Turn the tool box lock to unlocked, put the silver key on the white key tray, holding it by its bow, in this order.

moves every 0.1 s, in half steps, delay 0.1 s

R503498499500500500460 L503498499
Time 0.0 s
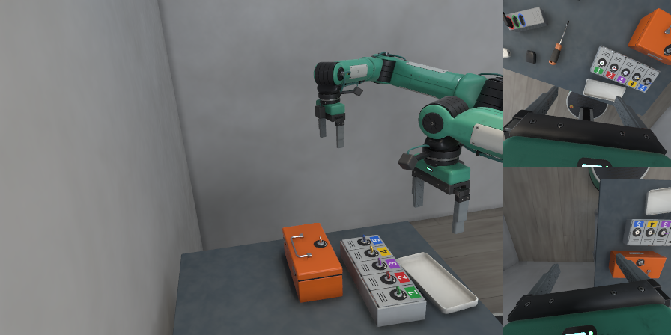C523 R553615563500600500528500404110e615573631 L585617437500600500471500596110e648576369

R497502484500506500460
R490510461500516500460
R482520435500526500460
R477526418500532500461
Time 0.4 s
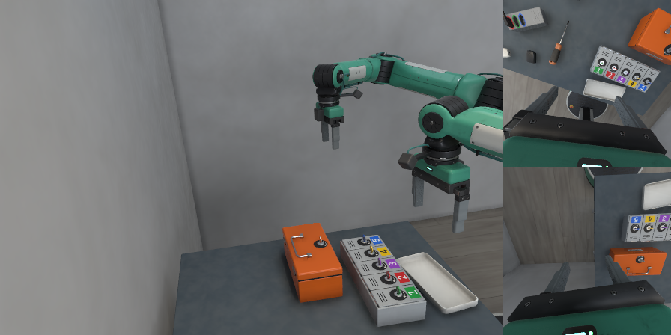C523 R551617558501600500520499402059e613573629 L585617437500600500471500596110e648576369

R474528413500536500500
R474528415499538502500e448492430
R477528418499540502500e455488432
R478526423499540502500e459492433 L504498499
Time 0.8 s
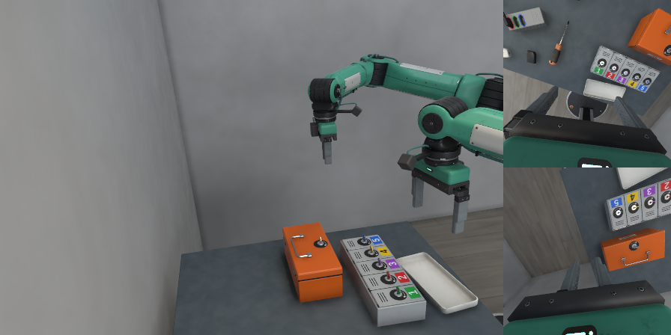C523 R545624540501600500493500400030e602571616 L585617437500600500471500596110e648576369

R478526427499538502500e461502434
R479528432499538502500
R481528437499538502500
R484526440500538500500
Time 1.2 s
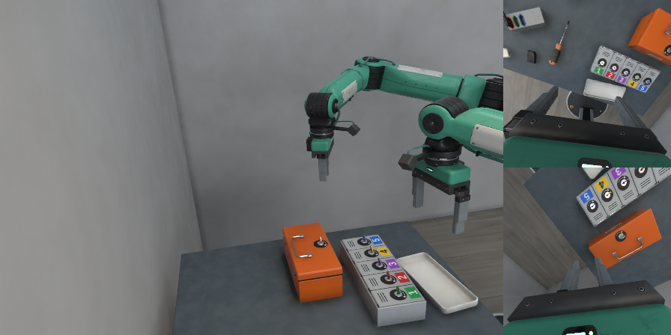C523 R540630525500600500465500406030e594570602 L585617437500600500471500596110e648576369

R485526444500538500500
R484526448499538502500
R486528453499538502500
R488526456499538502500
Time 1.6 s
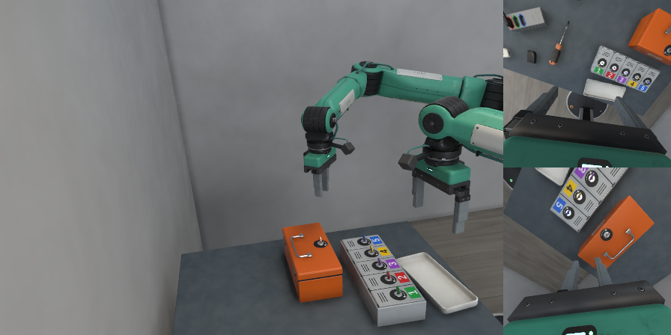C523 R536636513500600500440500420030e589572590 L585617437500600500471500596110e648576369

R490526461499538502500
R491526465499538502500
R491526470500538500500
R494526473500538500500e491508463
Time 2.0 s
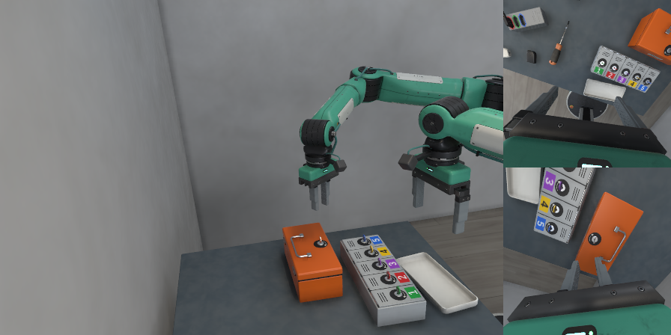C523 R533642505500600500419500441030e586575582 L585617437500600500471500596110e648576369

R495526477499540502500
R496524482499538502500
R496524486500538500500
R498524489500538500500
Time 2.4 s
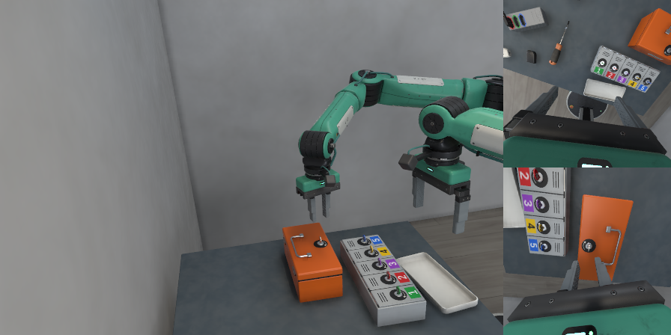C523 R532648500500600500406500466030e585576576 L585617437500600500471500596110e648576369

R500522494499534502500
R501518498499526502500
R503510499500518500500
hold
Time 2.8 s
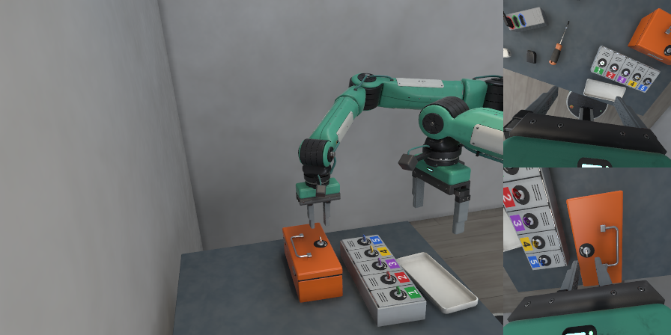C523 R531653499500600500401500489030e584578573 L585617437500600500471500596110e648576369

hold
hold
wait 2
R503496503
hold
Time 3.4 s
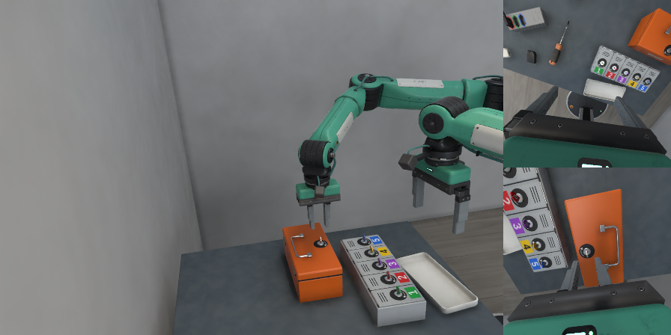C523 R531653499500600500400500491030e584579573 L585617437500600500471500596110e648576369

R504496501
hold
hold
R503516497
R502536494499502502494
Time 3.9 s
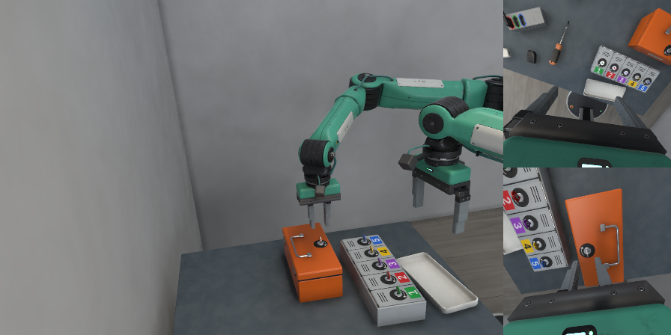C523 R532653499500600500400500491030e584578573 L585617437500600500471500596110e648576369

R502544494
R501540496498500499489
R503532499
R504524501
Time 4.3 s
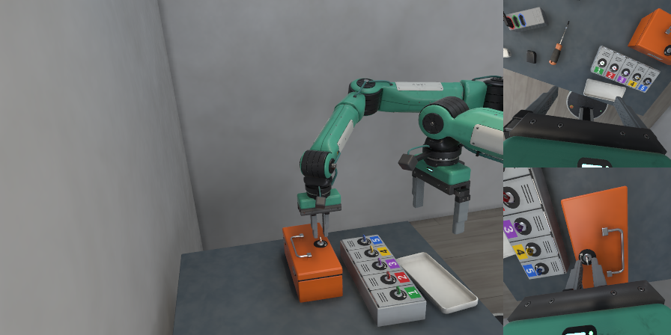C523 R532661498500600500400500491018e583583572 L585617437500600500471500596110e648576369

R502512501
hold
hold
R502498501500500500482
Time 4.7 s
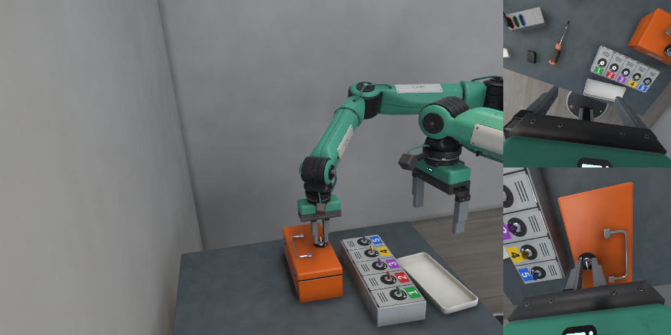C523 R532665498500600500400500491018e583585572 L585617437500600500471500596110e648576369

hold
hold
hold
hold
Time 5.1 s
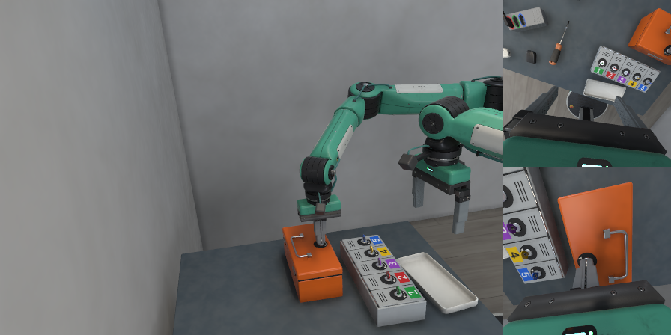C523 R532665498500600500400500491001e583585571 L585617437500600500471500596110e648576369

hold
R504498501500522500500
R504498501500546500500e499496491
R504498501500570500500
R504498499500586500500
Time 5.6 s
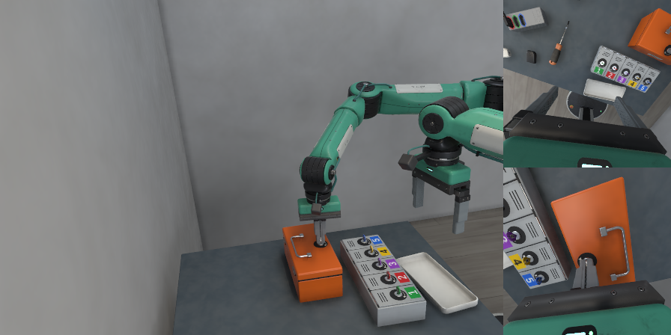C523 R532665498500600500400500507001e583584571 L585617437500600500471500596110e648576369

R504498499500596500500
R504498499500600500500
R504498499500598500500e500490487
R504498499500594500500
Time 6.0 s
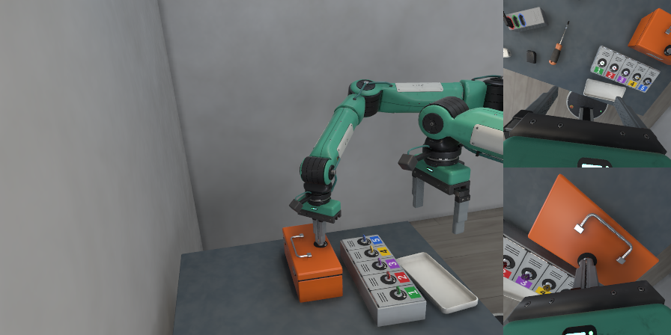C523 R531665498500600500427500568001e583583571 L585617437500600500471500596110e648575369

R504498499500584500500
R504498499500570500500
R504498499500554500500
R504498499501540498500
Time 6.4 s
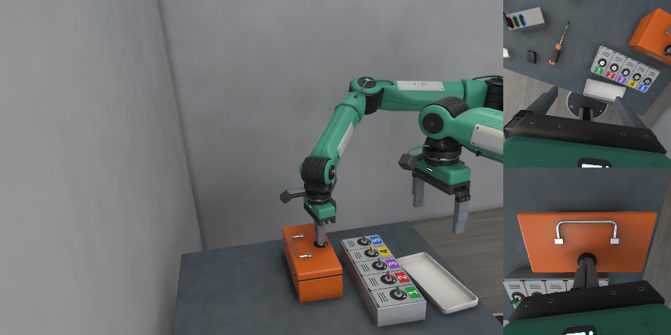C523 R531665498499600500480500598001e583580570 L585617437500600500471500596110e648576369

R504498499501522498500
R504498499500508500500
hold
hold
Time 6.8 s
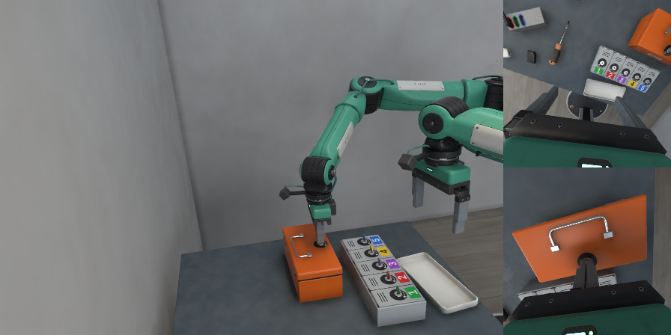C523 R531665498500600500499500600001e583580570 L585617437500600500471500596110e648576369

R504498499500492500500
R503496499500486500500
R502490501500490500500
R502482501
